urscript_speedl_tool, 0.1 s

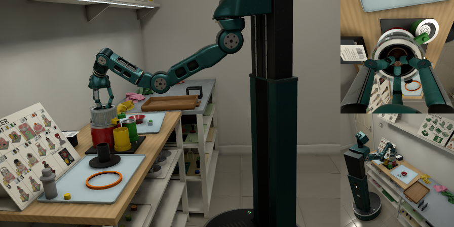R -347 345 1489, 0 100 0, 75 0 -66, 13, tips 0 -14 153, 14 8 152, -13 8 152. Base. Camera 1320, -2 26 96, 100 9 0

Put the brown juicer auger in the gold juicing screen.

speedl(in_tool([-0.001, 0.001, -0.034, 0.00, 0.00, 0.00]), a=5)
rq_move(229)
set_thumb([0.000, -0.013, 0.000])
set_index([0.000, 0.000, 0.000])
set_middle([0.000, 0.000, 0.000])
set_base([0.000, 0.000, 0.00])
